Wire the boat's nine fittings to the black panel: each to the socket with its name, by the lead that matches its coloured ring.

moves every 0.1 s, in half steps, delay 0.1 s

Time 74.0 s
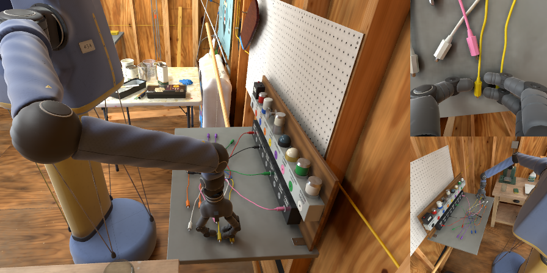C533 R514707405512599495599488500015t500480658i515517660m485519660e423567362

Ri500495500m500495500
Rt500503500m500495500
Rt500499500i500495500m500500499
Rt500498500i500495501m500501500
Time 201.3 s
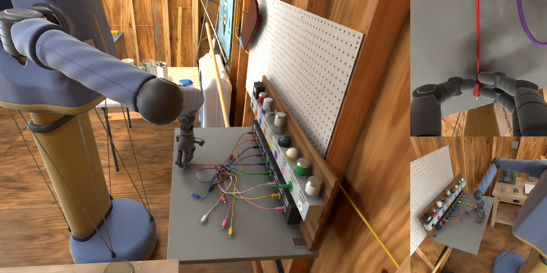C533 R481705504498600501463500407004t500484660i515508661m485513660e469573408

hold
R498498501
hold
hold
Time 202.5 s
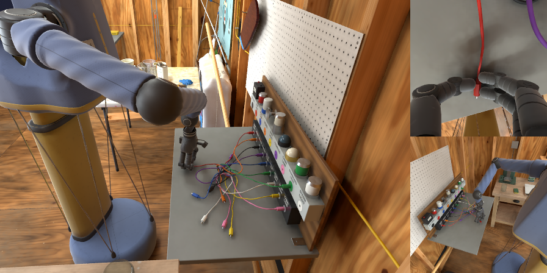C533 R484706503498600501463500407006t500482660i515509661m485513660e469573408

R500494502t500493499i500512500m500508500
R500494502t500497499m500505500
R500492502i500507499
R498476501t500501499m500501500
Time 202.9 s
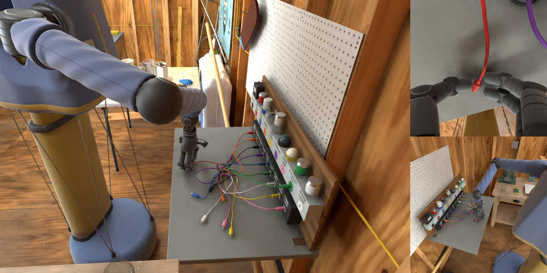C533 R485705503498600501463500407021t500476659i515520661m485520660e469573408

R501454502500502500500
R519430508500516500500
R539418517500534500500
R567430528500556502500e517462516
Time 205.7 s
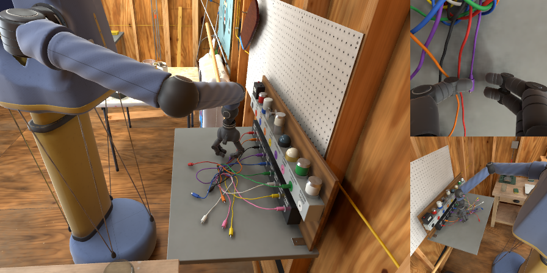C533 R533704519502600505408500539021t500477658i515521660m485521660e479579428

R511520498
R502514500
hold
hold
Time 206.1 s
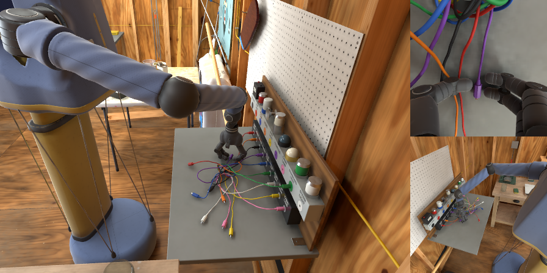C533 R535708518503600505408501539021t500477658i515521659m485521660e479580430

R500500502t500505500i500496501m500495500
hold
Rt500505500i500496501m500495500
Rt500503501i500496501m500495500
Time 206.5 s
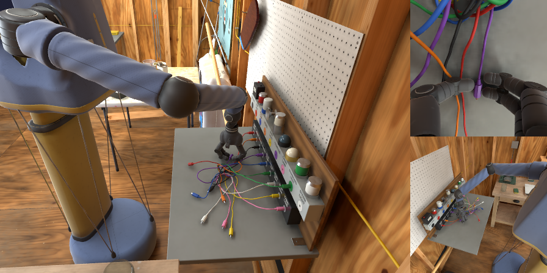C533 R535708518503600505408501539013t500482658i515517659m485517660e479580430

R500500502t500503501i500496501m500495500
Rt500498500i500496501m500500499
Ri500496500
Ri500495500m500501499
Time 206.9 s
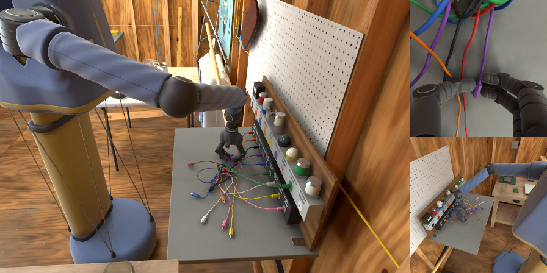C533 R535708518503600505408501539009t500482659i515514660m485515661e479580430

hold
Ri500496501
Ri500496501
Ri500496500
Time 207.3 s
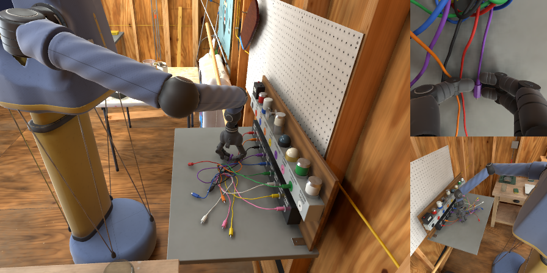C533 R535708518503600505408501539010t500481658i515510660m485516660e479580430

Rt500501500i500501500
Rt500509496i500495497m500494497
Rt500516492i500490494m500488494
R498486501t500520488i500485491m500484491
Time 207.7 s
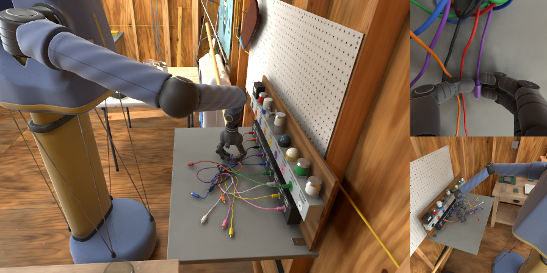C533 R536708518503600505408501539007t500483658i515509659m485515659e479580430

R498466501
R498436501500504500500t500516490i500486492m500486493
R496410501500508500500t500513493i500489494m500489495
R490388498500520500500t500514492i500488494m500488494
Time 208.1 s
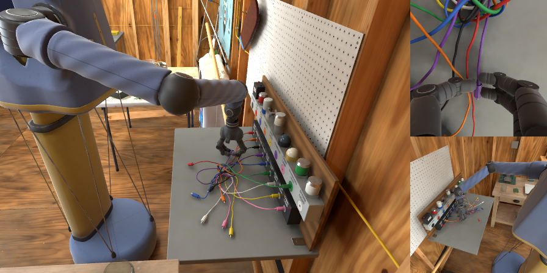C533 R535698517503600505409501541004t500485657i515508659m485514659e479577428

R483376492500536502500t500516490i500486492m500486493e497438470
R486376470500550502500t500518489i500484491m500484492e487442458
R497384444502558500500t500519488m500484491e478444444
R511408416502558500500e472422436
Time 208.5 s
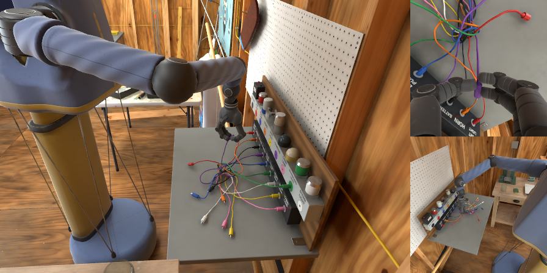C533 R533672513506600504425501566004t500485658i515508660m485514660e478564420

R525436395501556502500i500483490m500484491
R541460386500556502500
R554486385500558500500
R566502392500556498500
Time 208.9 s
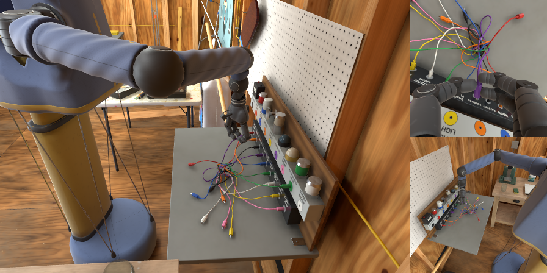C533 R540660490507600503460500592004t500485658i515508660m485514660e470553406

R570518403498552500500
R566522429498540500500
R560518456499526498500
R552512479499514498500e528428537
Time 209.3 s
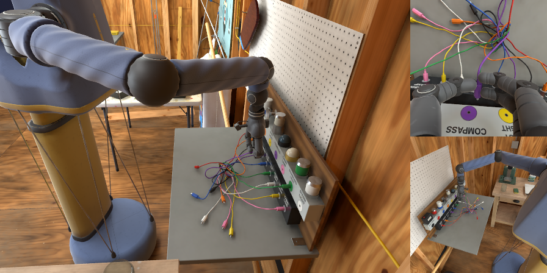C533 R555664470508600501494500600004t500485658i515508660m485514660e467556402

R545508494
R531496499
R508504502499500498500
Rt500517489i500485491m500485492
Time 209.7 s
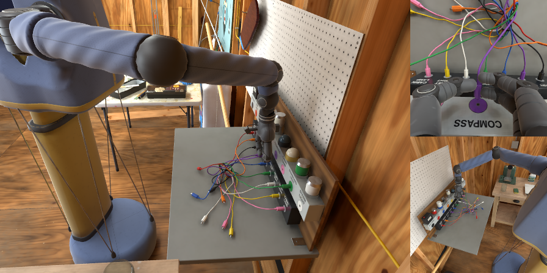C533 R563666468508600500498501600004t500485658i515508660m485514660e472547408

Rt500514492i500488493m500488494
hold
hold
Rt500514492
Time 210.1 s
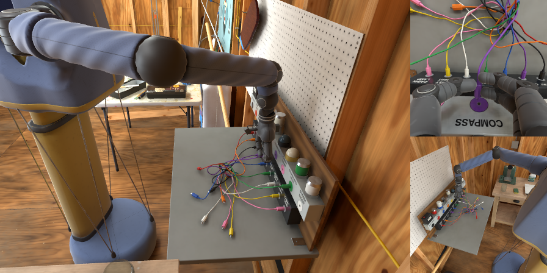C533 R563666468509600499499501600004t500485658i515508660m485514660e472547408

R496496507
hold
hold
R506496501501496504500
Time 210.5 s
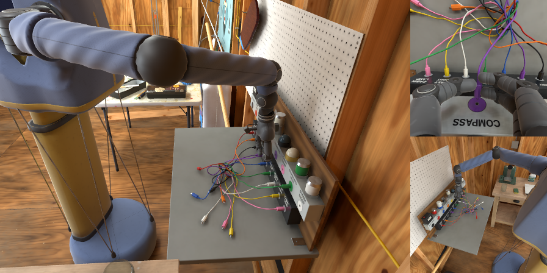C533 R563666468509600499498501600004t500485658i515508660m485514660e472547408

R512496501501494506500
R516496502501494506500
R516498502
R516498502
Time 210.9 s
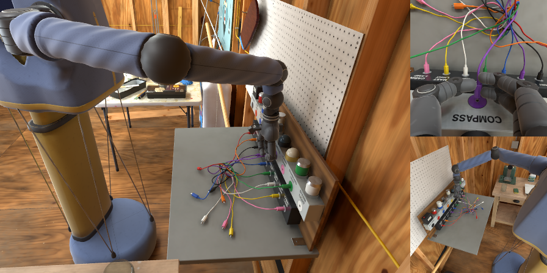C533 R566666468505600500495500600004t500485658i515508660m485514660e474547412

R518496502t500515491i500487492m500487493
R522498503t500517490i500485492m500485493
R522500503t500518488i500484490m500484491
R516498502t500519488i500483490m500483491
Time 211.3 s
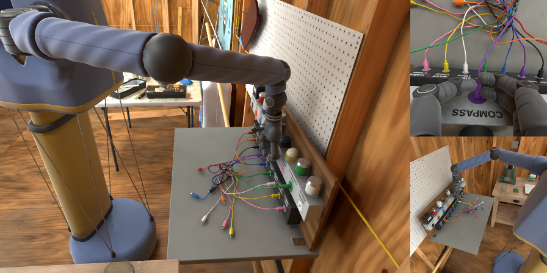C533 R568666468505600501494500600004t500485658i515508660m485514660e475547414

R514498501500500500500
hold
hold
R508500502t500517489i500485491m500485492
R502500500t500508495i500496496m500493496
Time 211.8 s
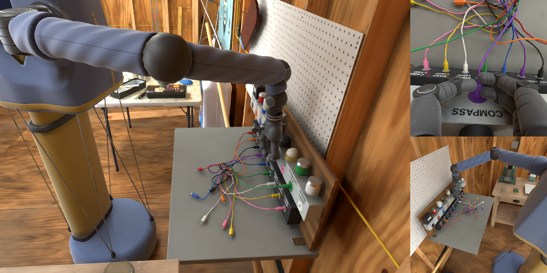C533 R568665468505600501494500600004t500485658i515508660m485514660e476548415

R500500500t500498499i500507499m500503499
Rt500494501i500511500m500506500
R501498502t500493501i500512500m500506500
Rt500494502m500505501
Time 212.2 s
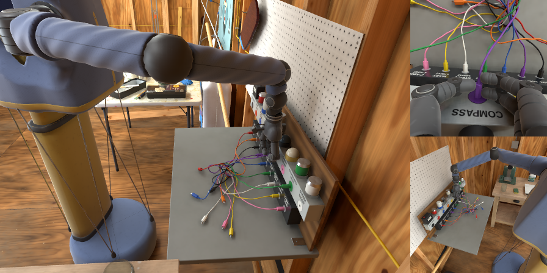C533 R568666468505600501494500600010t500483657i515513659m485517659e476547414

Rt500497500i500503500m500504501
R495488503t500500501
R491474502t500501500m500502501
R482460500500494500500m500499500e497460495
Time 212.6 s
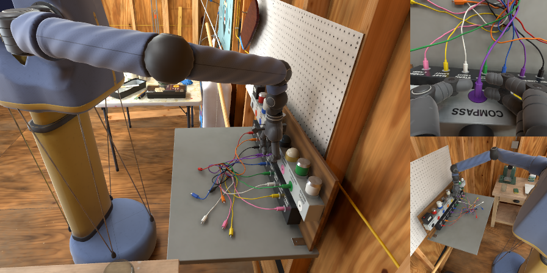C533 R568665468505600501494500600021t500477659i515521660m485521660e475547414

R454456495500472500500e483434477
R427462489500448500500e467442455
R406486482500430500500e456468440
R406496480500420500500t500499500e456472442
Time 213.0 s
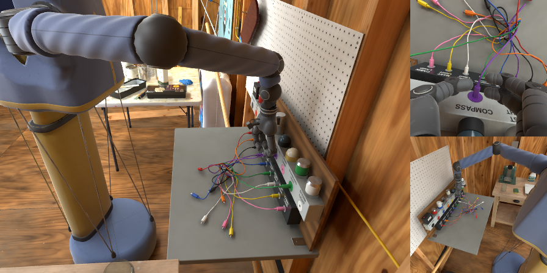C533 R559658467505600501474500597020t500478659i515521660m485521660e470535407

R408514482500418502500e462482452
R409524485500418502500e465490457
R413532486500418502500e466494459
R415538486500420500500e471498466
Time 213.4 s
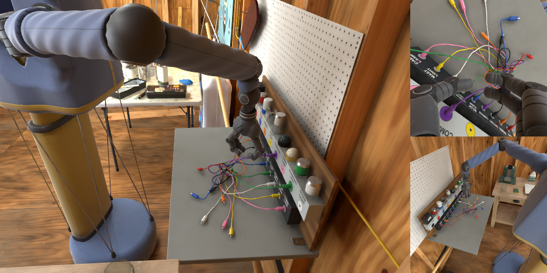C533 R539660462504600503423501564021t500478659i515521660m485521660e461530395

R417548487500420500500e476504472
R421554486500420500500e481510477
R423558488500418500500e484514480
R423558488500418500500e480532473
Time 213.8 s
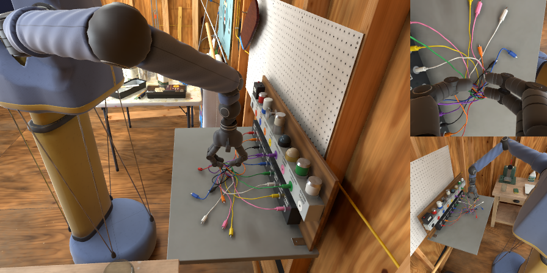C533 R521671459501600504400501507021t500477659i515521660m485521660e455529389

R423558488500420500500e477552468
R423560486500420500500e468570460
R429556485500424500500e469564464
R435552489500432500500e472562471
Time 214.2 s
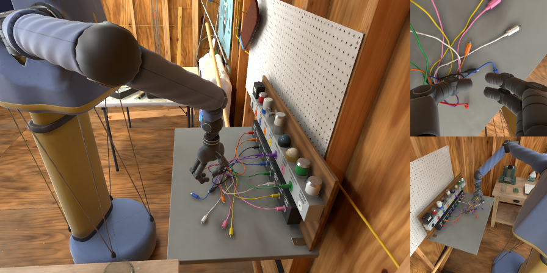C533 R504685455498600504415500448021t500477659i515521660m485521660e450538382

R452536493498448500500
R466524496498466500500e491528488
R484508500500482500500e494512490
Re497504497
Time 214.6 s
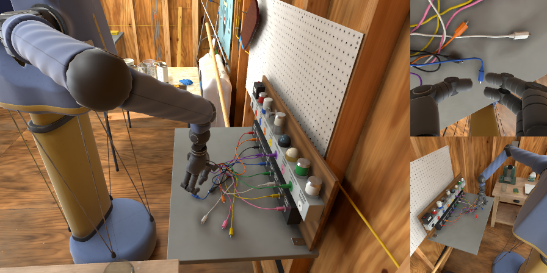C533 R493694453496600503442500418021t500477659i515521660m485521660e446547378

R500498502
hold
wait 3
R498498500
hold
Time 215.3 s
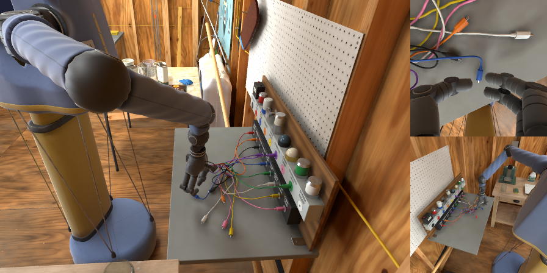C533 R492694453496600503444500417021t500477659i515521660m485521660e446547377

hold
hold
R502510500500504500500
R503524497500508500500
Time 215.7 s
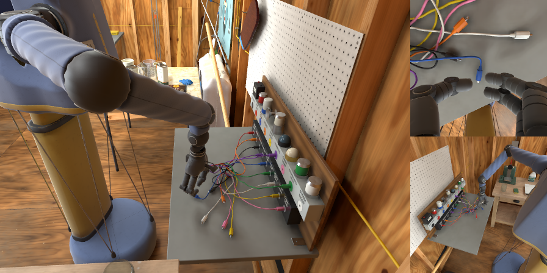C533 R492695452496600503444500417021t500477659i515521660m485521660e445547377

R503532495498510500500
R503534497498510500500
R500532498500508500500
R500526500
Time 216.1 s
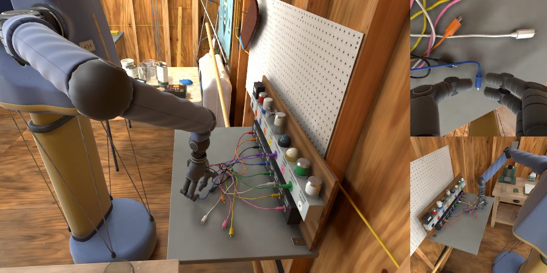C533 R493702451496600503439500421021t500477659i515521660m485521660e446553378

R498522501
R498520501
R500510502
hold
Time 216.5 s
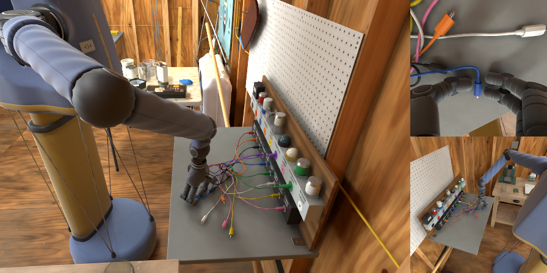C533 R493707451496600503437500422021t500477659i515521660m485521660e446557378

Ri500501501
hold
Rt500504500i500497501m500496500
Rt500505500i500496501m500495500
R497500503m500495500
Rt500504500i500496501m500495500
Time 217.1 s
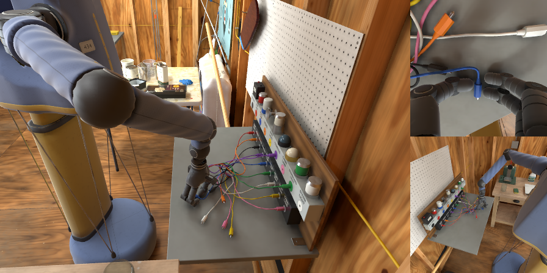C533 R493708451496600503437500422016t500480659i515519659m485518660e446557378

Rt500498500i500496501m500498500
Ri500496501m500500499
Ri500496501m500501500
Ri500496501m500501500
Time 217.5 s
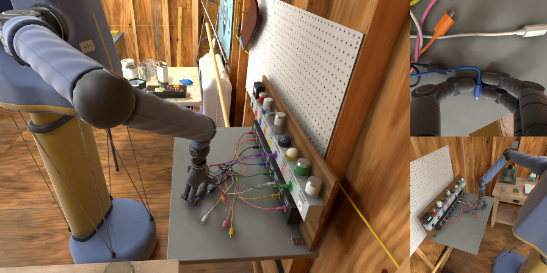C533 R493708451496600503437500422011t500481659i515514659m485515660e446557378

Ri500496501
Ri500496501
Ri500496501
Ri500499501
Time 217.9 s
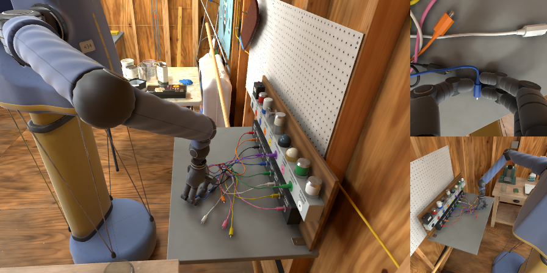C533 R493708451496600503437500422011t500480658i515510659m485516660e446557378

Rt500508497i500496498m500494498
Rt500516492i500491494m500488494
Rt500521488i500486491m500483491
R499498504i500485491
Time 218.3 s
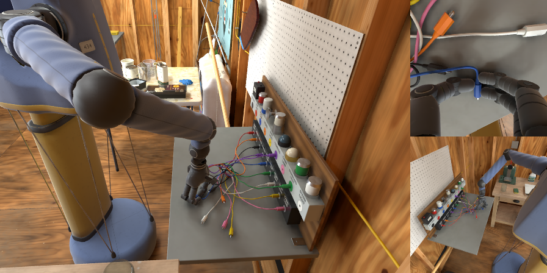C533 R493708451496600503437500422006t500482658i515508659m485514660e446557378

R499484504i500485492
R498466501t500518489
R499442504500504500500m500484492
R500420508500510500500i500484491m500484491e492452490
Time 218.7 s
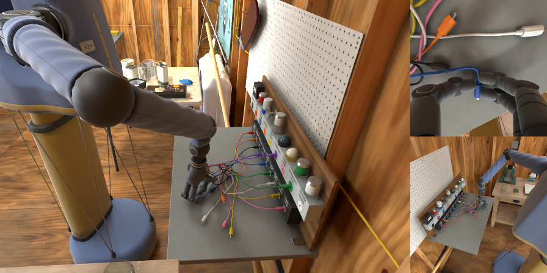C533 R493705451496600503438500422005t500484658i515508659m485514659e446555378

R500400518500524502500
R505386530500544502500
R516386545500560502500
R530392556501570502500e516458518
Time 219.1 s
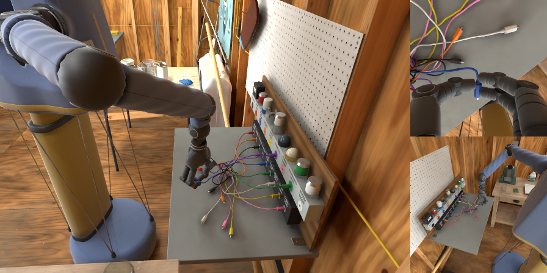C533 R494684455497600504424500435004t500484658i515508660m485514660e443544376

R546406566501572502500e529464527
R561418572501572502500e542474541
R570432580501572502500e552488551
R575440583501570502500t500519488m500483491e556490558
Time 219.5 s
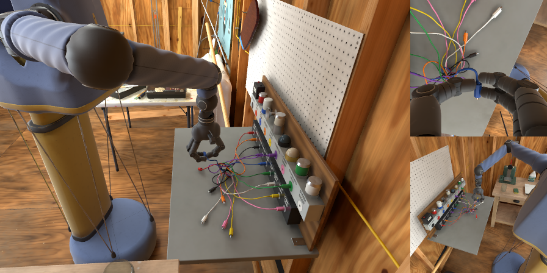C533 R504664468499600506401500484004t500484658i515508660m485514660e449536382

R574456589502570500500e560500568
R572466595500572500500e562506570
R567484600500572500500e565520581
R564502605500570498500e565526589
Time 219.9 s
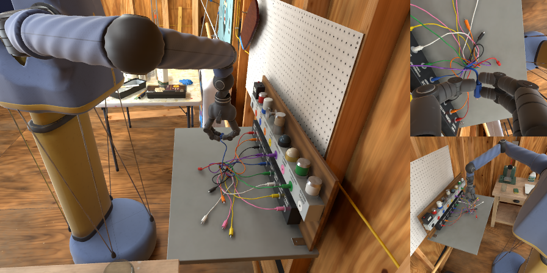C533 R521654487502600506407499537004t500484658i515508660m485513660e463534397

R561514609500568498500e566504604
R561518609500568498500e563504609
R561522607500568498500e554528601
R560526604500568498500e548546600
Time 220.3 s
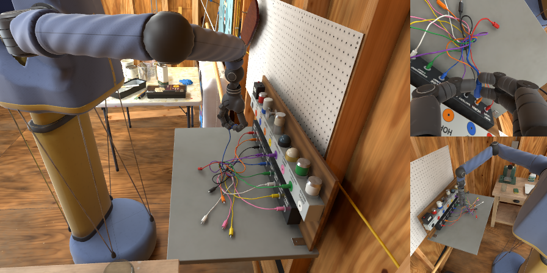C533 R535656510505600504439499579004t500484658i515508660m485513660e478536419

R559528598500566498500e545538607
R559528590500560498500e539512614
R554524568500546498500e529512597
R549518544500530498500e518522564
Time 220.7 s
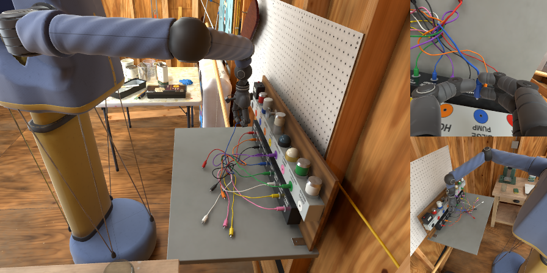C533 R549662531506600502484500599004t500484658i515508660m485513660e488542444

R544510521501516496500
R539506509
R524502504
R508498502
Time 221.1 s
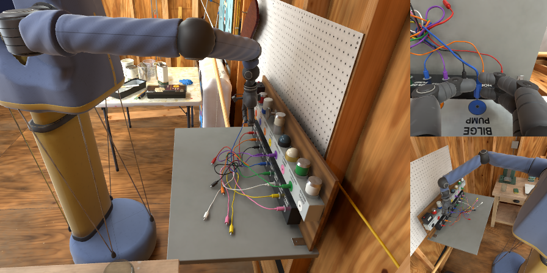C533 R559666537508600501499499600004t500484658i515508659m485513660e491546455

hold
hold
hold
hold
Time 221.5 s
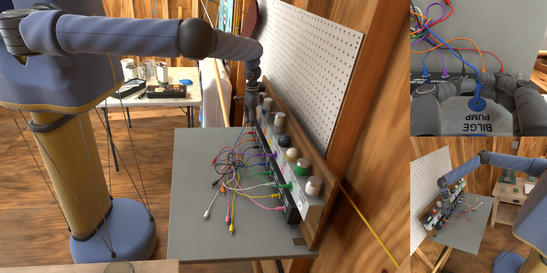C533 R561666537508600501498499600004t500484658i515508659m485513660e491546455

R508500502497498503500
R518500502496496507500
R521498505
R521496507
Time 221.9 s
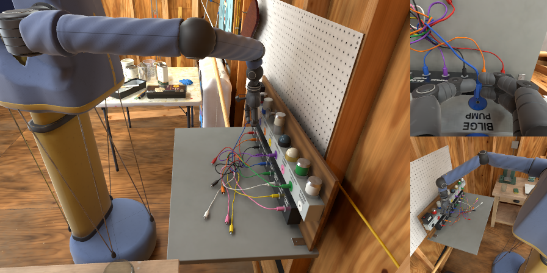C533 R563666537505600500497500600004t500484658i515508659m485513660e491546459

R522496503
R524498502
hold
R514498501
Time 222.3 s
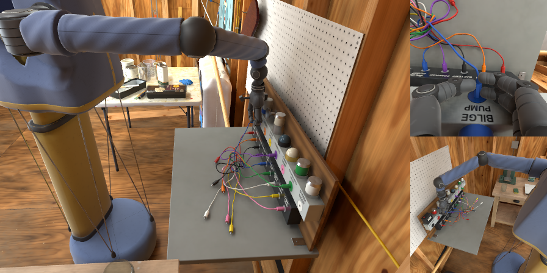C533 R566666537505600500496501600004t500484658i515508660m485513660e492546463

R514500501500500500500
hold
R512500501
R506500501t500514492i500490494m500489494
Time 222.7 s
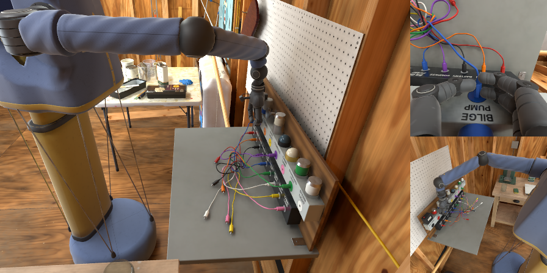C533 R566666537505600500496500600004t500484658i515508660m485513660e492546463

R500500502t500503497i500502498m500499497
Rt500495501i500511501m500506500
Rt500494501i500512501m500506500
Rt500494502i500512501m500506501
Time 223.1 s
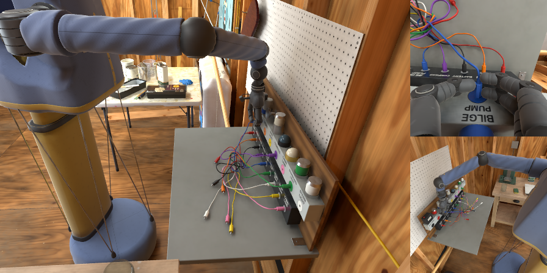C533 R566666537505600500496500600010t500482658i515513659m485516659e492546462

R497496503t500496501i500505500m500506501
Rt500499500i500501500
R497490503t500501500m500504501
R491474502500498500500
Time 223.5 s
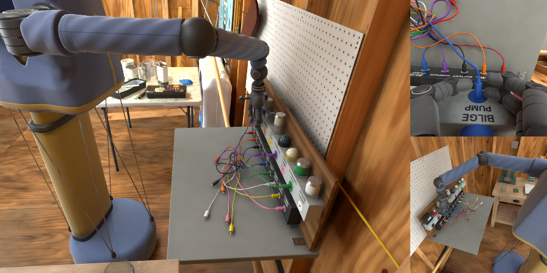C533 R566666537505600500496500600021t500477659i515521660m485522660e492546462

R484458496500492500500t500501500e497450495
R467456474500468500500m500498500e490426471
R452464450500440500500e484434445
R446480434500424500500m500497500e478458421
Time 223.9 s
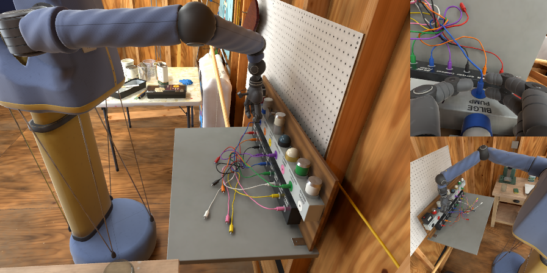C533 R561658533505600500479501598020t500479659i515521660m485522660e491536458

R445492429500418500500e476476418
R445498429500416500500
R448500432500414500500
R449504437500414502500
